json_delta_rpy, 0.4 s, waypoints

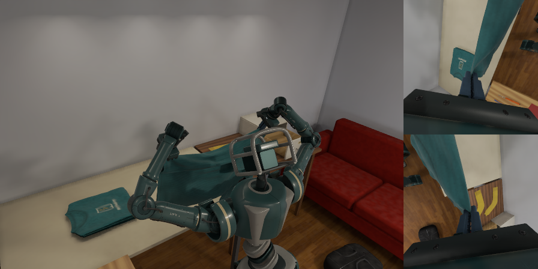R 338 -294 1279, 49 1 -87, 87 0 49, 4. L 340 303 1279, 50 -1 -86, -86 0 -50, 4. Base. Camera -596 771 1944, 72 -52 -46, -56 -83 5

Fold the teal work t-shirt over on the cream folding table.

{"right": {"position": {"x": -2.9, "y": -1.2, "z": -3.9}, "rotation": {"roll": 0.1, "pitch": 0.7, "yaw": 0.0}, "grip": 0.02}, "left": {"position": {"x": -2.8, "y": 0.2, "z": -3.8}, "rotation": {"roll": 0.1, "pitch": 0.7, "yaw": 0.0}, "grip": 0.00}}
